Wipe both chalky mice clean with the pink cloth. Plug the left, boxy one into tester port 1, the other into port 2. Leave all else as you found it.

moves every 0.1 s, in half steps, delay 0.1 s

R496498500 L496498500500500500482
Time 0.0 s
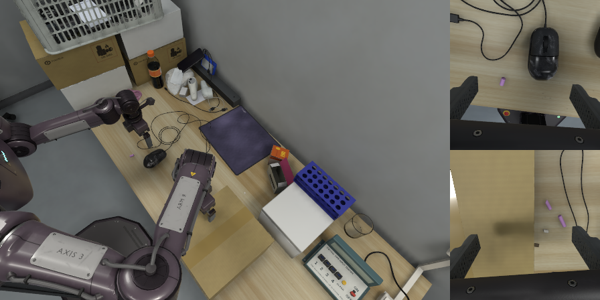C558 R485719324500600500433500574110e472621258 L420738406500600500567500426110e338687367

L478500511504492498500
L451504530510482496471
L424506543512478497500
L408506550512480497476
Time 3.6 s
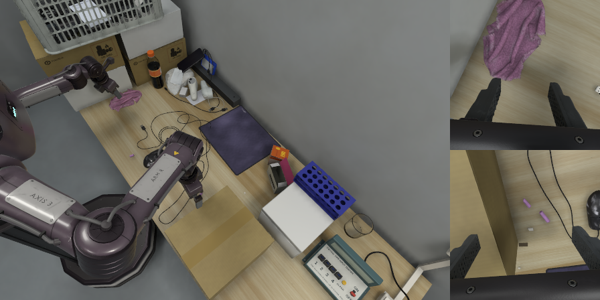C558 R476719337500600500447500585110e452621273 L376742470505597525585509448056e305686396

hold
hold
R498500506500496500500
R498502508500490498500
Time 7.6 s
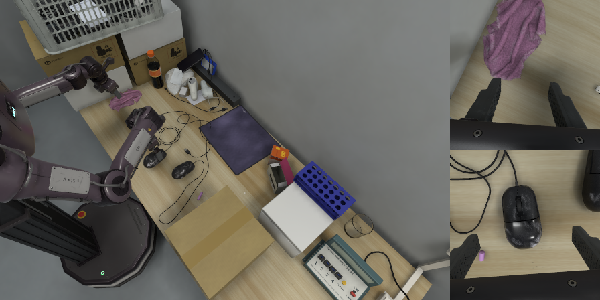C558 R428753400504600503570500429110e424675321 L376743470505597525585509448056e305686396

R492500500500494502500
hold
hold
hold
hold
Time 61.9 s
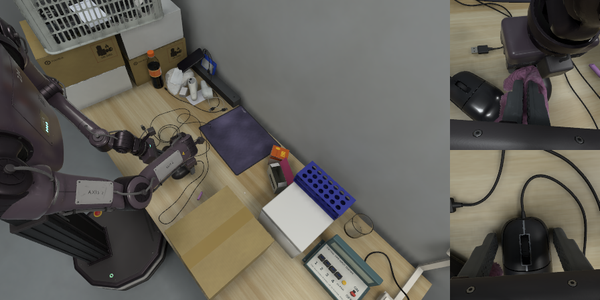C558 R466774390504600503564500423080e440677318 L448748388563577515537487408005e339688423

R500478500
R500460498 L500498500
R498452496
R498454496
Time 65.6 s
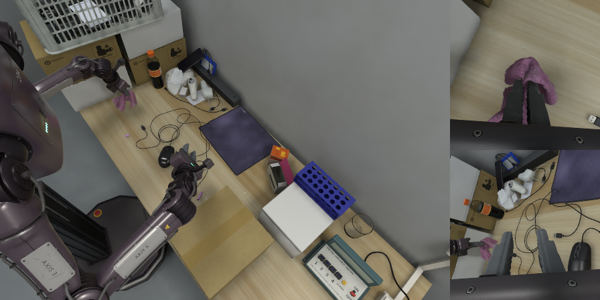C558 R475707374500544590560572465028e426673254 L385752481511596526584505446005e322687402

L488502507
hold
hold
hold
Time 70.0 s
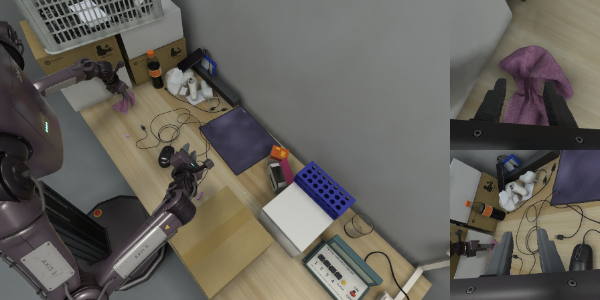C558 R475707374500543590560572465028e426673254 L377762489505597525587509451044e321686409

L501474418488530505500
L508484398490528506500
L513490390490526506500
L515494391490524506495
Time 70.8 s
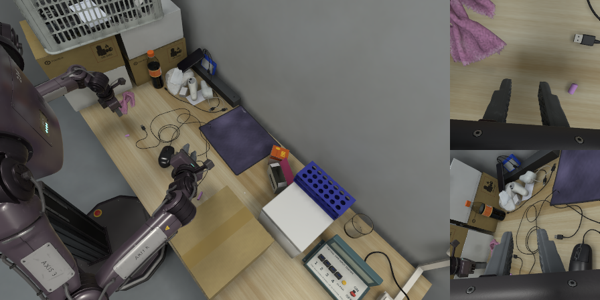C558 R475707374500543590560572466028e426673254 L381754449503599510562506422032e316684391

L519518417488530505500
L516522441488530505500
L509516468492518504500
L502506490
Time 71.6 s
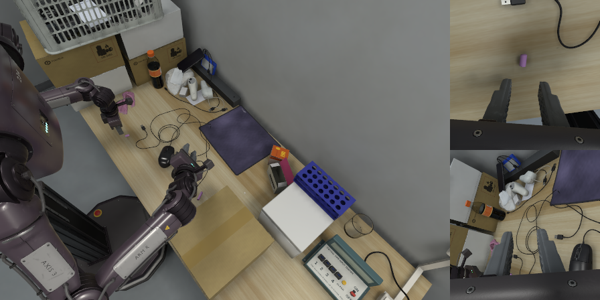C558 R475707374500543590560572466028e426673254 L386759429500600500541500409032e315683390

L508528506500502500493
L515556513500502500490
L513560515
L510550510
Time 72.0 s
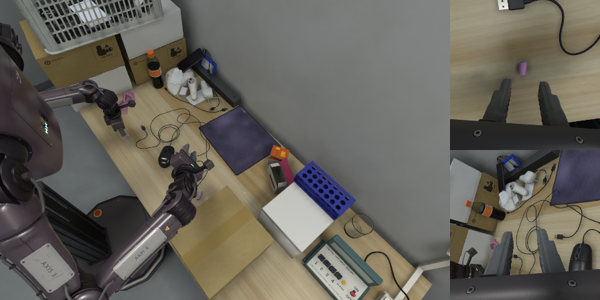C558 R475707374500543590560572466028e426673254 L388767431499600500540500408026e315684400

L504538504
L500528500
L498514498
L498504500
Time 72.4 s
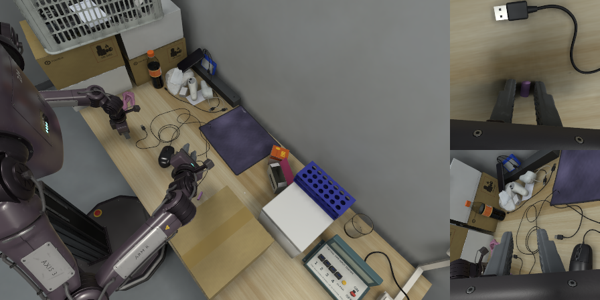C558 R475707374500543590560572466028e426673254 L390774432499600500540500409022e315684405

L498500500
hold
L498500500500500500497
hold
hold
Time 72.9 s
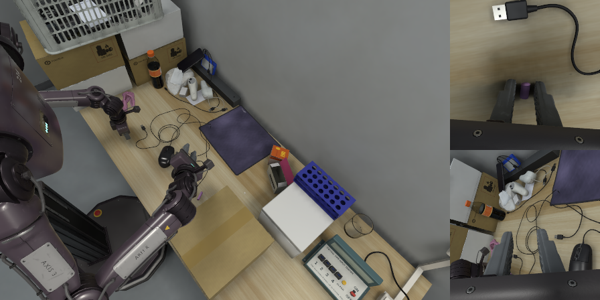C558 R475707374500543590560572466028e426673254 L389775432500600500540500408022e315684405

L498500500500500500497
hold
L498500500500500500497
hold
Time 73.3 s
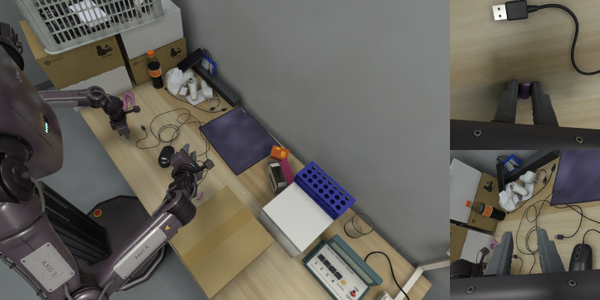C558 R475707374500543590560572466028e426673254 L389775432500600500540500408013e315684405

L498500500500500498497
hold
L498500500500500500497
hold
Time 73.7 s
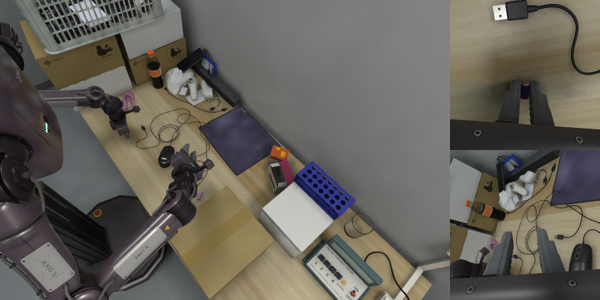C558 R475707374500543590560572466028e426673254 L389775432500600500540500408009e315684405

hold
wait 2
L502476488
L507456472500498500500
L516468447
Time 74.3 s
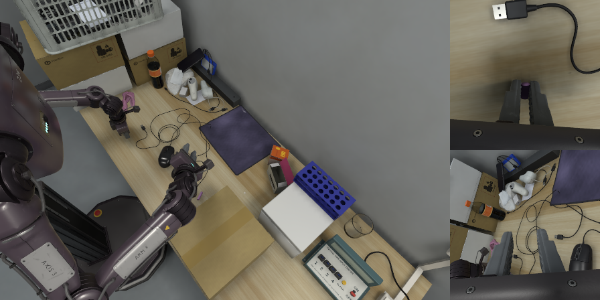C558 R475707374500543590560572466028e426673254 L390773431500600500540500408009e315684404

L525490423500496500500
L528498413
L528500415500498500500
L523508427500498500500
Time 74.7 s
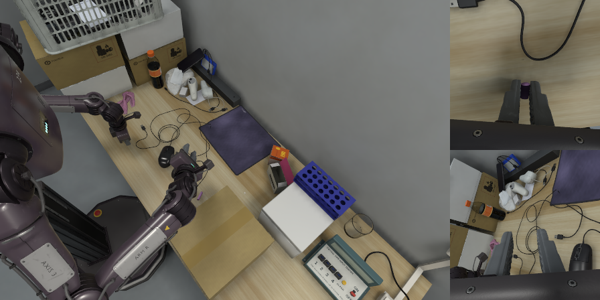C558 R475707374500543590560572466028e426673254 L396769414500600500543500410010e314683404

L516516443500498500500
L509526468
L502528488
L498518498
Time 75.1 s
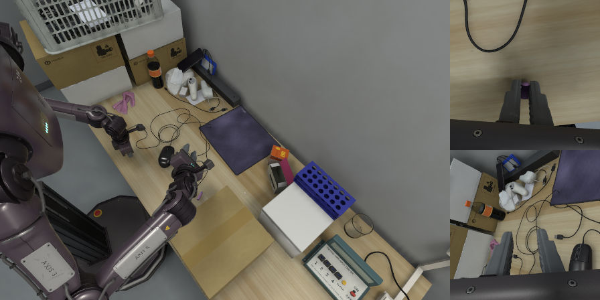C558 R475707374500543590560572466028e426673254 L399773404499600500544501410009e317684409

L498506500
hold
hold
L498500500500500500515
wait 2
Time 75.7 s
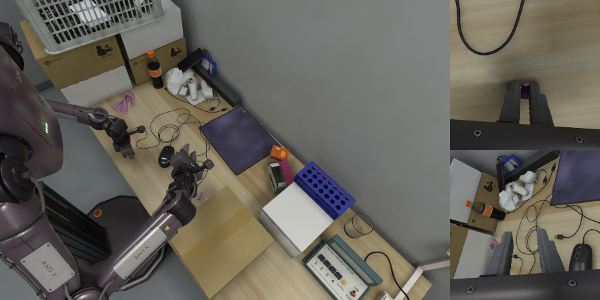C558 R475707374500543590560572466028e426673254 L399775403500600500544500410009e317684409

hold
hold
hold
hold
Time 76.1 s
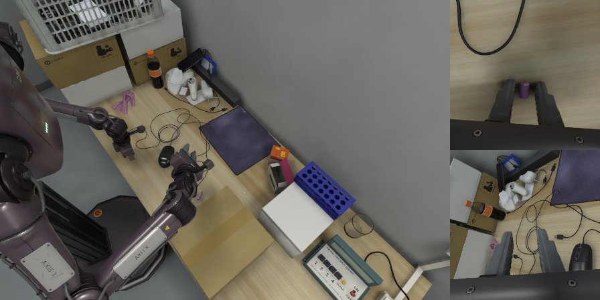C558 R475707374500543590560572466028e426673254 L399775404500600500544500410024e317684409

hold
L498480500
L498460500
L498454500
L498456502500502500500
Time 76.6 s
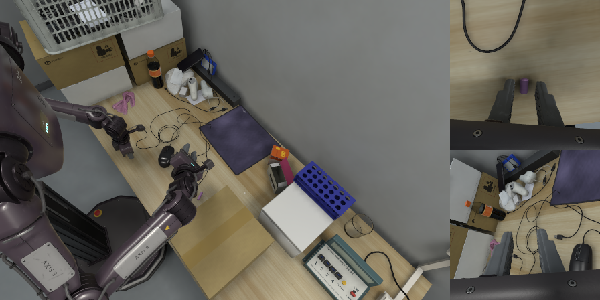C558 R475707374500543590560572466028e426673254 L399770404500600500544500410024e316684407

L498468506500514500500
L500480510502528498500
L499486518502536500500
L499488528500536500500e510506498
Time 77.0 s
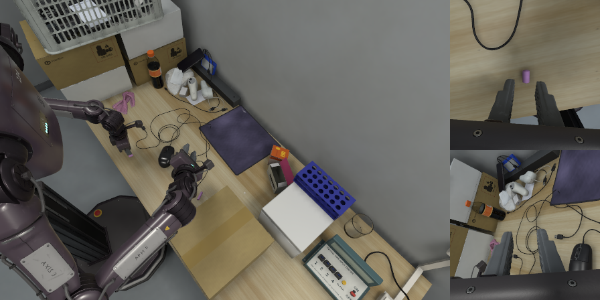C558 R475707374500543590560572466028e426673254 L399763404500600500534500406024e314683405

L501490536500536500500e514508493
L502492544500536500503e516510491
L502494548500536500500e520512491
L502494552502536500500
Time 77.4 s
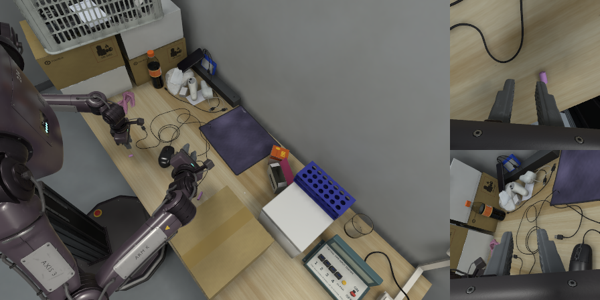C558 R475707374500543590560572466028e426673254 L400761414500600501503501400024e317685404

L504496556502536500500
L504498560500534500500
L506498560500534500500
L504498558502536500500
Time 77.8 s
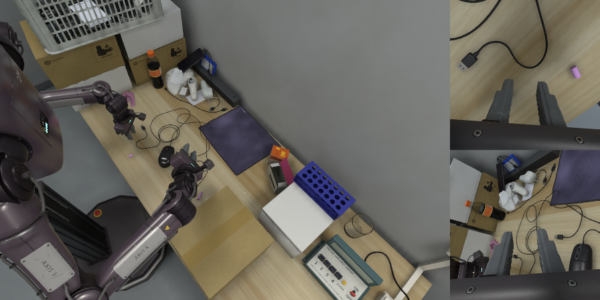C558 R475707374500543590560572466028e426673254 L400760425501600501479501402027e322687404

L504500558502536500500
L504500556500536500500
L504500550500536500500
L504502546502534500500
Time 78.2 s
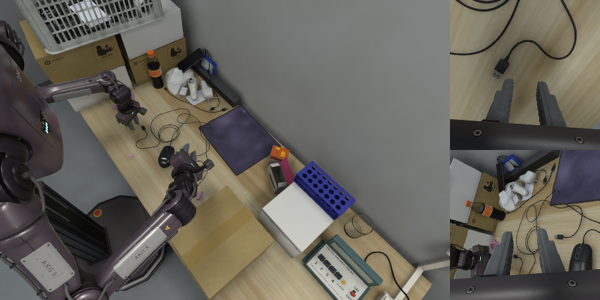C558 R475707374500543590560572466028e426673254 L402760439501600501450502414027e328688415

L504502538502534498500
L503500532500536498500
L501500522500536500500
L501500514502532500500
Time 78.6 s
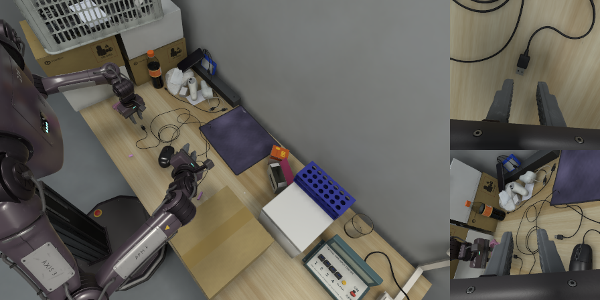C558 R475707374500543590560572466028e426673254 L403761446502600502431503428027e328686423

L500500506500520500500
hold
hold
hold
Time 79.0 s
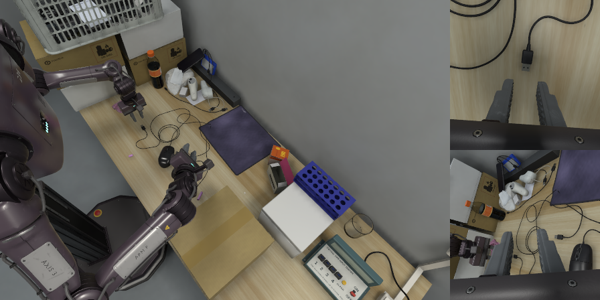C558 R475707374500543590560572466028e426673254 L403761448502600501420502440027e328684427

hold
L500524498500502500497
L502548496500504500495
L500552498502504498500
L500544500502502498500
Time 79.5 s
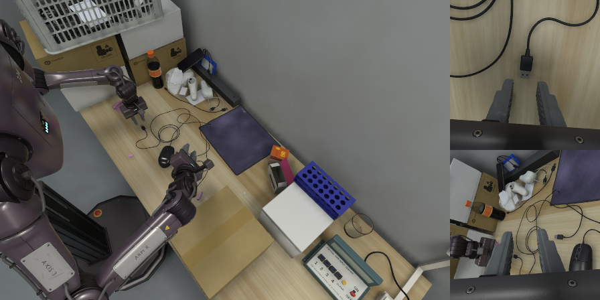C558 R475707374500543590560572466028e426673254 L404769448502600502419503441022e328683428

L498534498
L500522498
L498510500
L498502500
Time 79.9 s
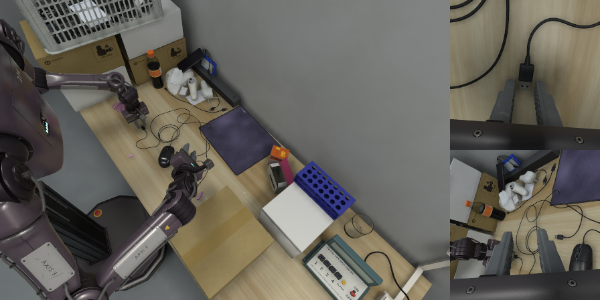C558 R475707374500543590560572466028e426673254 L404774448502600502419503442022e329683429

hold
hold
L498502500500500500478
hold
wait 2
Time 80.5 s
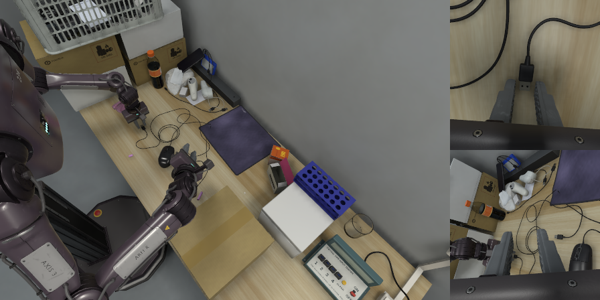C558 R475707374500543590560572466028e426673254 L403775447501600501419502442017e329683429

hold
hold
hold
hold
hold
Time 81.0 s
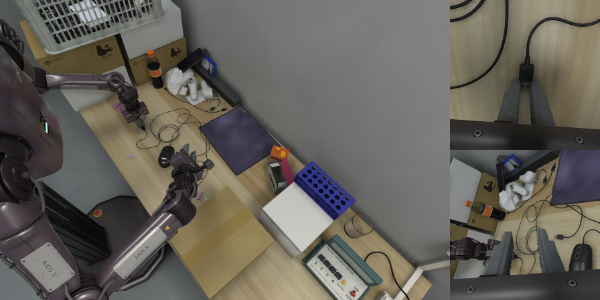C558 R475707374500543590560572466028e426673254 L404775448502600502419502442011e329683429

L500472500
L502446498500502498500
L508446492500512490500
L519456483501522482500
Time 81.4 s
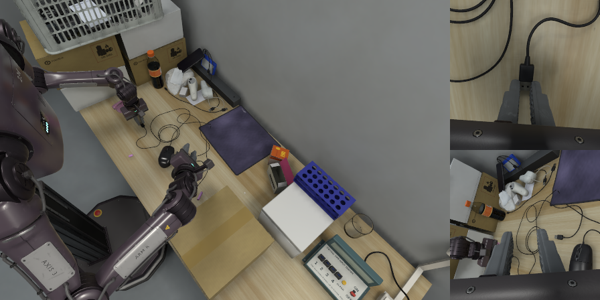C558 R475707374500543590560572466028e426673254 L404767448504600502418504443011e328683429

L533454469501526480500e482492501
L548448458499528478500e494498498
L560444450499526478500e504502498
L566442445501524480500e516508499
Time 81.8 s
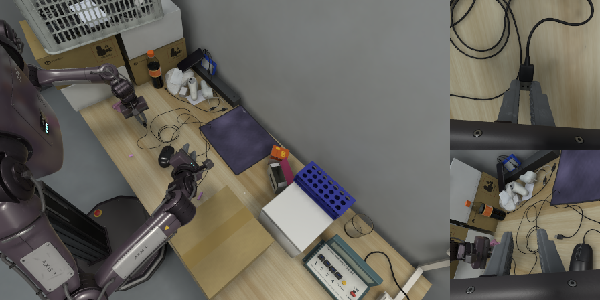C558 R475707374500543590560572466028e426673254 L415755439522598499409520463011e324681429

L570442443501524482500e528512497
L570442443499522482500e536514495
L571442441499520484500e540516496
L569442441501520484500e546518494
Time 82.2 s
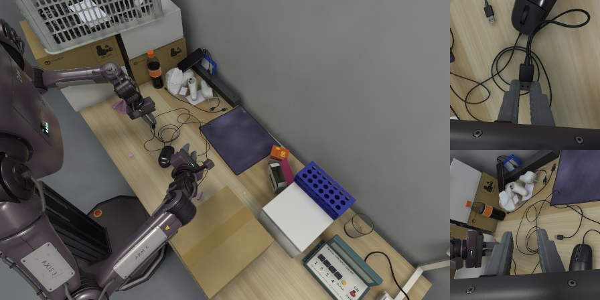C558 R475707374500543590560572466028e426673254 L431743426534594495408532478011e330684428

L571444441501518484500
L571446441499518484500
L570446443499520484500
L571446441499520484500
